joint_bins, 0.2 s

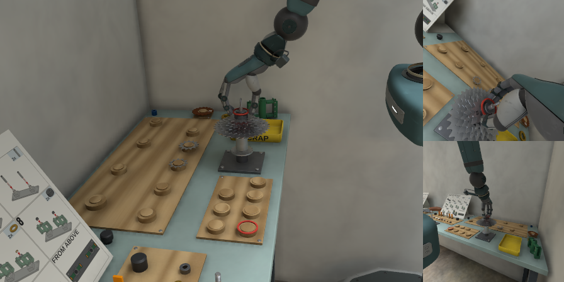R joints 2 17 139 -13 0, 491 0 148, 1 -1 -100, 100 -3 1, 37, tips 16 20 124, 24 72 126, 7 72 125. Torso joints 630. Base. Camera 329 951 533, 22 -87 -44, -97 -22 -5

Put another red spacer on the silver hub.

128 129 129 126 129 60 128 126 129 128 129 129 128 129 129 128 128 128 128
